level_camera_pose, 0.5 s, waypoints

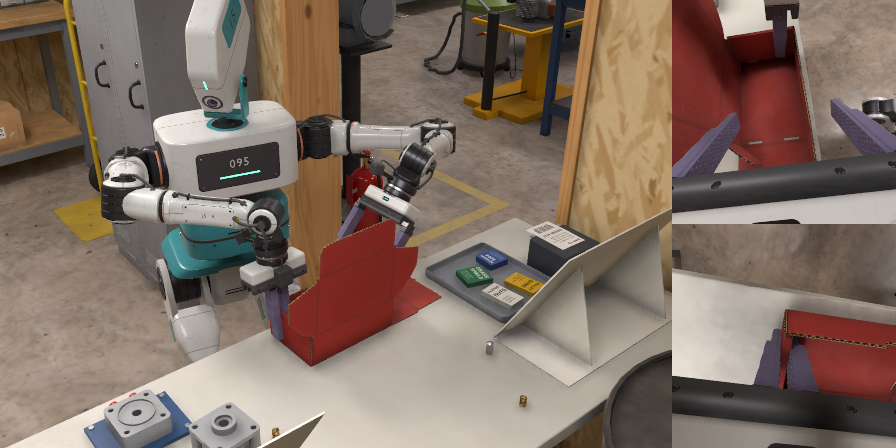R -127 964 1281, 7 99 -9, 78 0 62, 9. L 29 880 1405, -52 74 -43, -63 1 77, 128. Base. Camera 1812, -1 49 87, 100 2 0
R468741570507599491578500562009 L507720601448574457437501577128 B500500500

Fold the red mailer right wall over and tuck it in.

R467743571507600493567500574006 L519722623467587464426500567128
